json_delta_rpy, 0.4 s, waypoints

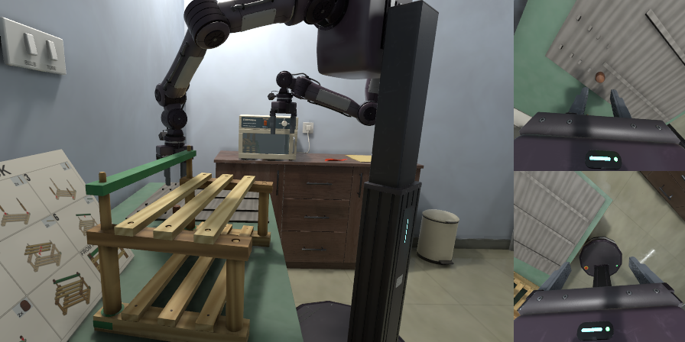R 376 -13 282, 0 0 -100, 0 -100 0, 110. L 412 467 123, 0 0 -100, -10 -99 0, 41. Base. Camera -474 917 367, 72 -67 -21, -67 -74 3

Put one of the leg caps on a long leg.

{"right": {"position": {"x": 0.1, "y": -0.1, "z": -0.1}}, "left": {"position": {"x": 1.8, "y": -1.6, "z": -95.2}}, "base": {"forward": -0.3, "left": 0.0, "turn_left": 0.0}}
